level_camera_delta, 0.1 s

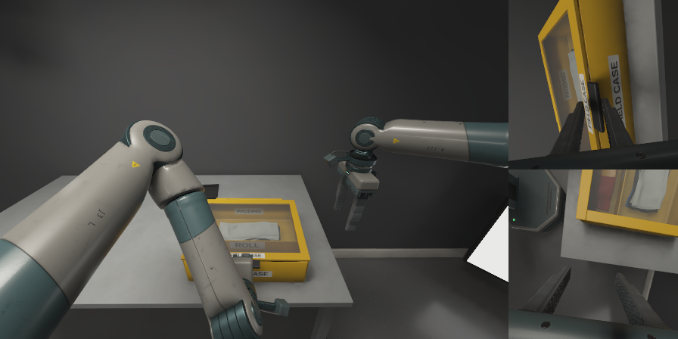R 272 411 454, 0 100 0, 0 0 100, 78. L -26 526 376, 1 57 82, -1 82 -57, 31. Base. Head 0 29. Camera 1503, 0 48 88, 100 0 0

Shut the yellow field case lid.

R500500500 L500509500501500500499 B500500500 E500500
